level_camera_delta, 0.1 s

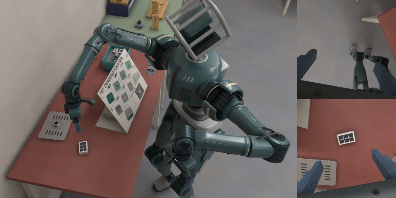R -307 1048 919, 2 100 0, 21 0 -98, 94. L 132 927 574, 0 100 0, -58 0 82, 110. Base. Camera 1268, 2 70 72, 100 -3 0

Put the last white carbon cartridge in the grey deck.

R500507500500500500500 L500500500
